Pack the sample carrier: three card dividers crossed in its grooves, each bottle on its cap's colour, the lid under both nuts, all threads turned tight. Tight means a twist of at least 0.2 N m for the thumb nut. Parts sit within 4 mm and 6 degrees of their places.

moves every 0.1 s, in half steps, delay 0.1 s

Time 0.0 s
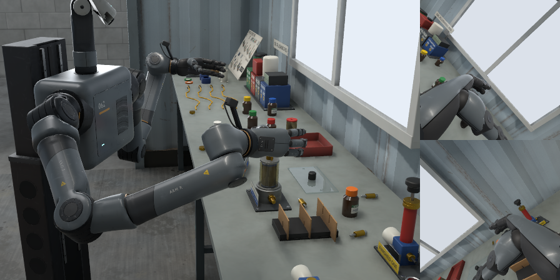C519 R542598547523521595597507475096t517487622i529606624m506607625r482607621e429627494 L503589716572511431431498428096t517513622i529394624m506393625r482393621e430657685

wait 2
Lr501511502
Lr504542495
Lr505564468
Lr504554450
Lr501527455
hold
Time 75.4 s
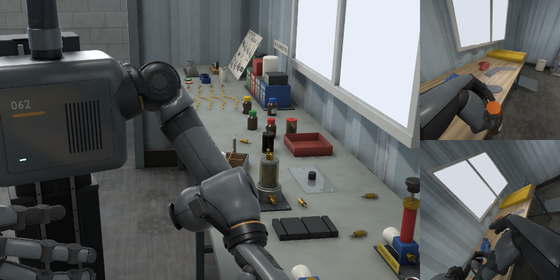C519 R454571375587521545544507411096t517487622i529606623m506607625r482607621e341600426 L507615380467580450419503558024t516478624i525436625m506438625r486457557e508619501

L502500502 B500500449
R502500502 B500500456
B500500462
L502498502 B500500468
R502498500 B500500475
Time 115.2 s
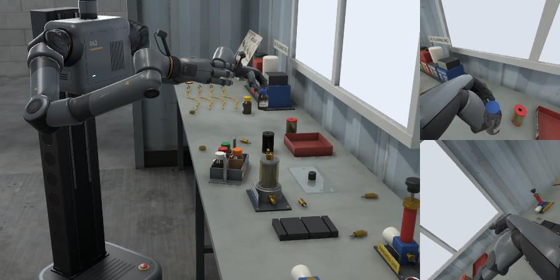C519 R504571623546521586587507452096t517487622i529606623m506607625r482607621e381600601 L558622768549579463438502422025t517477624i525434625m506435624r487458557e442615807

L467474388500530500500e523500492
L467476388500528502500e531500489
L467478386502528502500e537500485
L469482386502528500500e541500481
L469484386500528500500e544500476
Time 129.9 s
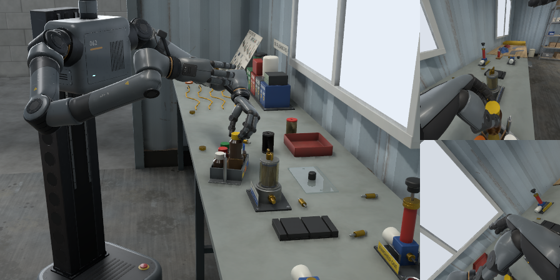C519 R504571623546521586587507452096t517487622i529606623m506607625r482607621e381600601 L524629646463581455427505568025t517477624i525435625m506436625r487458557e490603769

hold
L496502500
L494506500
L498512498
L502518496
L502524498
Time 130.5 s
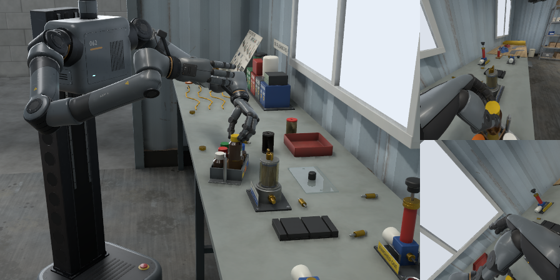C519 R504571623546521586587507452096t517487622i529606623m506607625r482607621e381600601 L524632646463581455427505568025t517477624i525435625m506436625r487458557e489604769

L500526500
L498522502
L497518506
L497518506
L496520504
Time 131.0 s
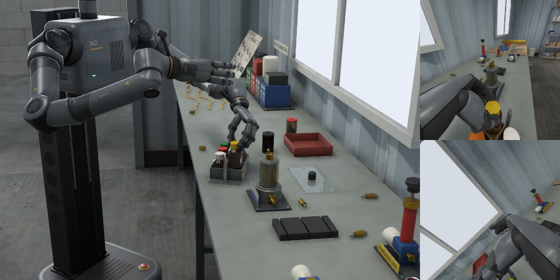C519 R504571623546521586587507451096t517487622i529606623m506607625r482607621e381600601 L523638647463581455427505568025t517477624i525435625m506436625r487458557e488606768

L498522500
L500526500
L500530500
L500530500
L502524498
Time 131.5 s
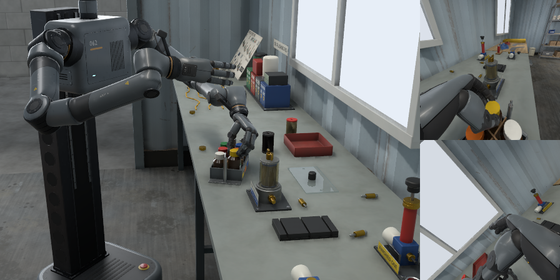C519 R504571623546521586587507451096t517487622i529606623m506607625r482607621e381600601 L523645647463581455427505568025t517477624i525435625m506436625r487458557e486608768

L500518498
hold
hold
Lt502480495i499511497m500511496r500499500
Lt501493499i500504499m500504499
Lt500501500i500499500m500499500r500501500
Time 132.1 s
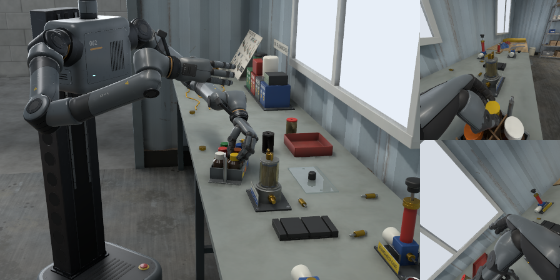C519 R504571623546521586587507451096t517487622i529606623m506607625r482607621e381600601 L523648646463581455427505568025t517477624i525435625m506437625r486458557e485609767

L500496500t500501500i500499500r500501500
L500476500t500502500i500498500m500498500
L504454506500498500500t500502500i500498500m500498500
L519448531500484500500t500505500i501493500m500493500r500500502
L535456559500468500500t500509500i501489500m500487500r500501505e490496551
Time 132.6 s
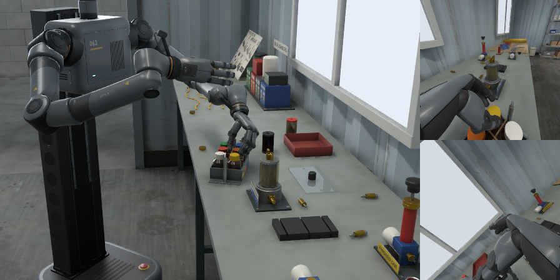C519 R504571623546521586587507451096t517487622i529606623m506607625r482607621e381600601 L524642647464581454426505567031t517480624i525432625m506434625r487458557e486608768

L549472584502458500500t500512500i501485500m500483500r500501507
L558484598502452502500t500508500r500501506
L560494599500450502500t499503500r500500505
L560498599500450500500r500500503
L561500601502450500500r500500502
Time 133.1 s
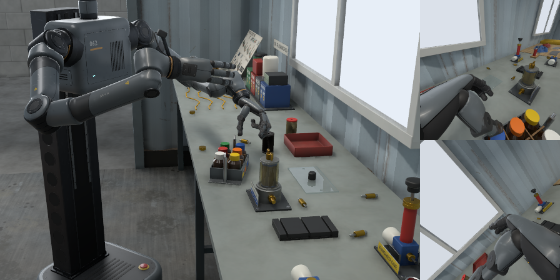C519 R504571623546521586587507452096t517487622i529606623m506607625r482607621e382600601 L539636672485582444405503530059t517491624i527416625m506416625r487460565e479609783

L560500599502448500500
L562502599500448500500
L562502599500448502500e475510516
L562504599502448502500e483506511
L560504597502450500500e486508503
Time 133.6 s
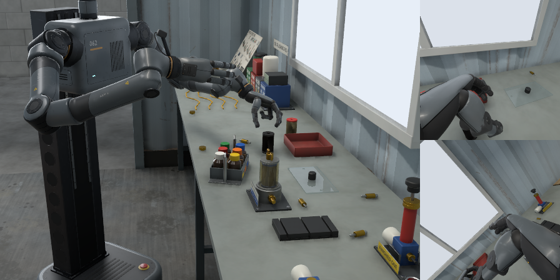C519 R504571623546521586587507452096t517487622i529606623m506607625r482607621e381600601 L557636699512582444402502482058t516491624i527416625m506416625r487460566e470613791

L556504590500454500500e490508497
L549504578500458502500e496506494
L539504561502468502500
L528502542502478500500
L514502523500488500500
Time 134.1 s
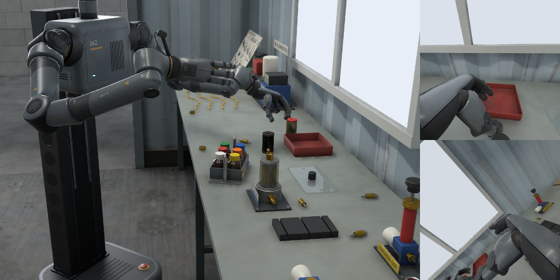C519 R504571623546521586587507451096t517487622i529606623m506607625r482607621e381600601 L570637720530582452415501448058t516491624i527416625m506416625r487460566e468614791

hold
hold
hold
B500500496
B500500486
B500500471
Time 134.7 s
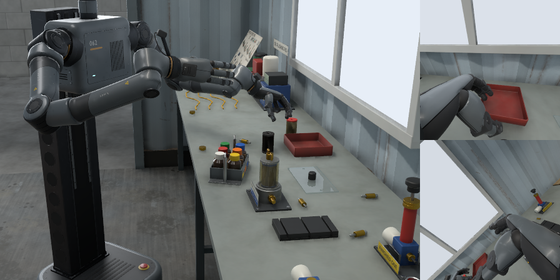C519 R503571623546521586587507451096t517487622i529606623m506607625r482607621e381600601 L571637722532582453416501445058t516491624i527416625m506416625r487460566e468615790

R498500496 L500498496 B500500455
R496500494 L498498494 B500500443
L498498494 B500500435
R496500498 B500500430
L500500500 B500500428
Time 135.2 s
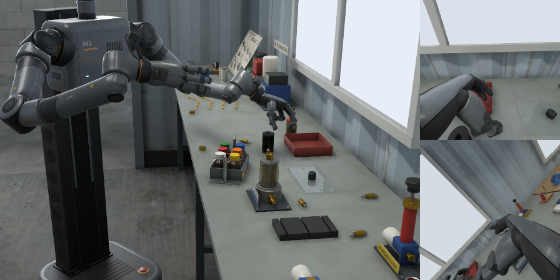C519 R485571603560521577578507437096t517487622i529606623m506607625r482607621e361600603 L569637689523582448408501460058t516491624i527416625m506416625r487460566e479615775

B500500429
B500500434
B500500442
B500500454
B500500467
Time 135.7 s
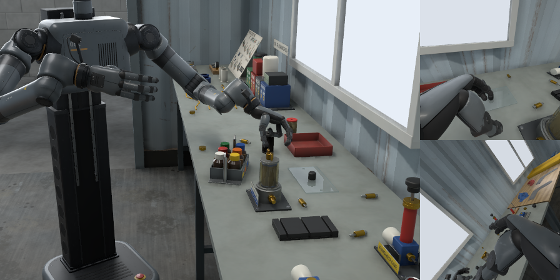C519 R452571581578521559559507420096t517487622i529606623m506607625r482607621e332600613 L555637643509582444401501485058t516491624i527416625m506416625r487460566e490615748

R504498504 L502500504 B500500483
hold
R506500501 L502500504
R504500502
L500500502
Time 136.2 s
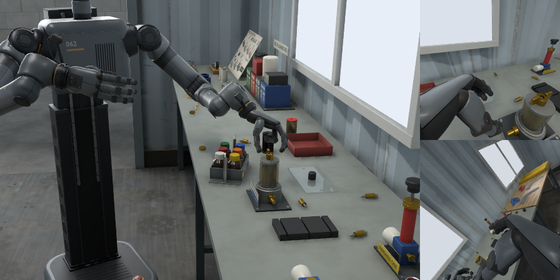C519 R443571577582521554554507416096t517487622i529606623m506607625r482607621e325600616 L550637632506582443400501491058t516491624i527416625m506416625r487460566e491615742

hold
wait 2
R500500500
hold
hold
L517508509500490500500
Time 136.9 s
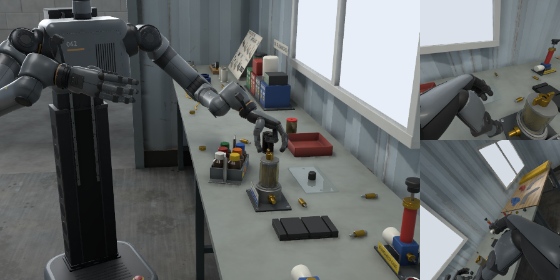C519 R444571578581521554554507416096t517487622i529606623m506607625r482607621e325600616 L550637633506582443400501491058t516491624i527416625m506416625r487460566e491615742

L540520519500480500500
L560530527500470500500
L573536532500462500500
L581540535500458500500e501502466
L583540537500458500500e507498461
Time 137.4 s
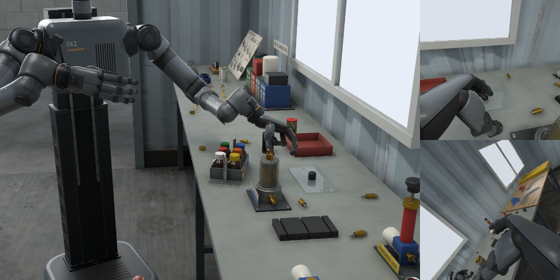C519 R443571578582521554554507416096t517487622i529606623m506607625r482607621e325600616 L563643639517582446405500470058t516491624i527416625m506416625r487460566e490617738

L573536534500462500500e505498459
L558528527500468500500e505498461
L540518517500478500500e504496472
L523512510500486500500
L512506505
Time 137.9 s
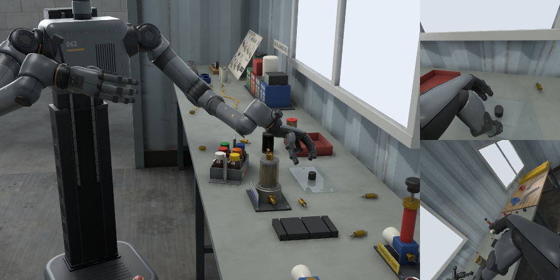C519 R443571578582521554554507416096t517487622i529606623m506607625r482607621e325600616 L581652647532583454419499442058t516491624i527416625m506416625r487460566e492616728

L504502504
hold
hold
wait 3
L502500502
hold
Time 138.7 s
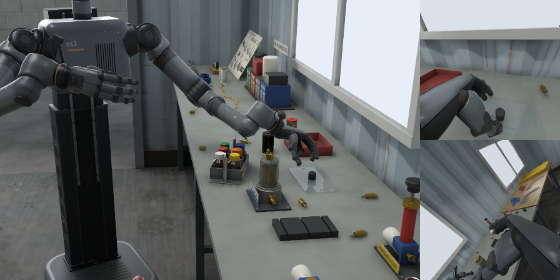C519 R443571578582521554554507416096t517487622i529606623m506607625r482607621e325600616 L583653648534582455420499440058t516491624i527416625m506416625r487460566e492616727

hold
hold
L504510496t500496500i500503500m500505500
L509520491
L511530487498500498500t500496500m500505500
L513534485t500496500i500505500m500506500
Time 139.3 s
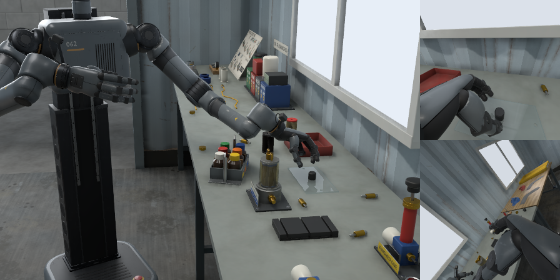C519 R443571578582521554554507416096t517487622i529606623m506607625r482607621e325600616 L584655647534583455420499440053t516488624i527418625m506419625r487460566e492615725

L511532487t500496500m500506500
L509526489i500505500m500506500
L505520494t500496500i499506500m500506500
L503514494t500496500i499507500m500506500
Lt500496500i499507500m500506500
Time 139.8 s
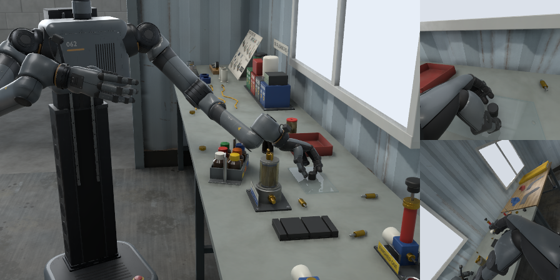C519 R443571578582521554554507416096t517487622i529606623m506607625r482607621e325600616 L587663644534582454420499440041t517483624i526424625m506427625r487460566e492615719

Lt500495500i499507500m500506500
Lt500495500i499507500m500506500
Lt500495500i499508500m500506500
Lt500494499i499508499m500506499
Lt500494499i499508499m500500499
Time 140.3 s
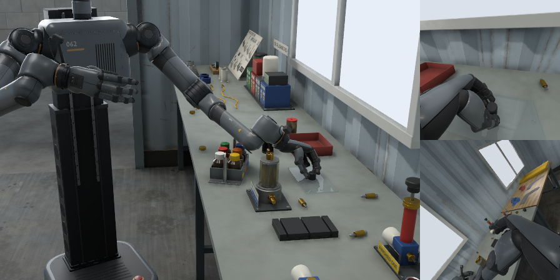C519 R443571578582521554554507416096t517487622i529606623m506607625r482607621e325600616 L587664643534582454420499440024t517477624i525435625m506436625r487460566e491615718

Lt500496499i500504499m500502499
Lt501486497i499508498m500507498r500500499
Lt503476492i499513495m500512495r500500497
Lt503470490i499515494m500513494
Lt503476492i499512495m500510495r500500497
